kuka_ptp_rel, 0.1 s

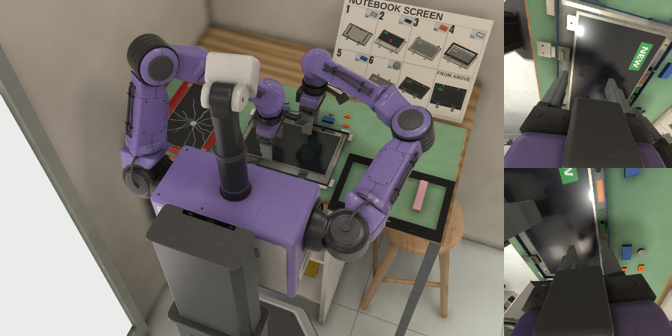R joints 108 19 77 86 -31 -105 6, 485 -24 54, -14 2 -99, 99 0 -14, 44. L joints 164 0 38 122 -8 -51 155, 377 51 54, 9 2 -100, 100 1 9, 70. Torso joints 638. Base. Camera -562 -357 1228, 56 28 -78, 39 -92 -6

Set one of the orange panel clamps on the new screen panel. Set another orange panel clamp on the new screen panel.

R: PTP_REL {A1 0.18, A2 0.12, A3 -0.40, A4 -0.31, A5 -0.07, A6 0.32, A7 1.04}
L: PTP_REL {A1 -0.81, A2 0.45, A3 -0.36, A4 -0.60, A5 -0.68, A6 -0.51, A7 -1.40}
